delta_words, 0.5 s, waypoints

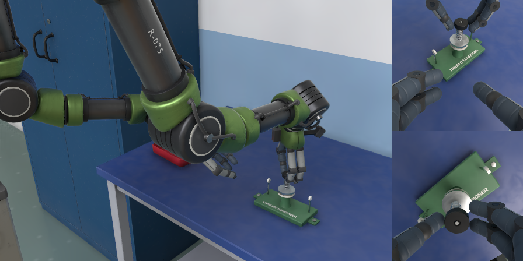R 216 599 965, 0 100 -1, 22 -1 -98, 27, tips 0 -23 144, 12 21 146, -12 21 146. L 68 578 967, 79 62 -1, -1 0 -100, 34, tips 0 26 145, 12 -25 147, -12 -25 147. Base. Camera 708, -1 44 90, 100 3 0

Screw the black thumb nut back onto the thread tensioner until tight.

R left 1 up 1 ccw 68 close 1t500502501i500498501m500499501 L right 0 close 1t500500500i500499500m500500500
